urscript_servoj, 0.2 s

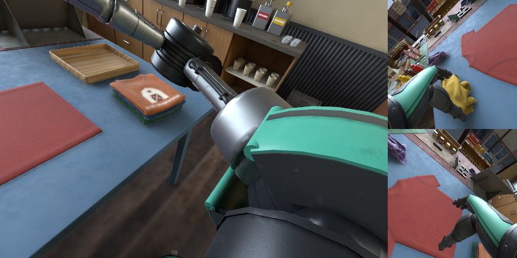R joints 106 29 -66 96 60 -97 59, 592 -56 206, 0 0 -100, 100 0 0, 96, tips 15 -12 123, 21 106 124, 4 106 125, -13 107 122, -28 104 102. L joints 47 67 -6 132 66 -97 40, 471 282 153, 0 0 -100, -100 0 0, 96, tips 15 12 123, 21 -106 124, 4 -106 125, -12 -107 122, -28 -104 102. Torso joints 142. Base. Head -55 35. Camera 163 -74 383, 30 -67 -68, -79 -58 21
servoj([1.8586, 0.5008, -1.1556, 1.6819, 1.0416, -1.6994, 1.0313]) # right
rq_move(0) # right
set_thumb([0.015, -0.012, 0.123]) # right
set_index([0.021, 0.106, 0.124]) # right
set_middle([0.004, 0.106, 0.125]) # right
set_ring([-0.013, 0.107, 0.122]) # right
set_little([-0.028, 0.104, 0.102]) # right
servoj([0.8286, 1.1680, -0.1052, 2.2955, 1.1442, -1.6968, 0.7025]) # left
rq_move(0) # left
set_thumb([0.015, 0.012, 0.123]) # left
set_index([0.021, -0.106, 0.124]) # left
set_middle([0.004, -0.106, 0.125]) # left
set_ring([-0.012, -0.107, 0.122]) # left
set_little([-0.028, -0.104, 0.102]) # left
set_torso([0.142])
set_base([0.000, 0.000, 0.0000])
set_head([-0.9584, 0.6112])

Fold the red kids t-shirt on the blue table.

servoj([1.8595, 0.4954, -1.1577, 1.6755, 1.0402, -1.6989, 1.0303]) # right
servoj([0.8233, 1.1693, -0.1018, 2.2914, 1.1446, -1.6925, 0.6985]) # left
set_base([-0.016, -0.026, 0.0058])
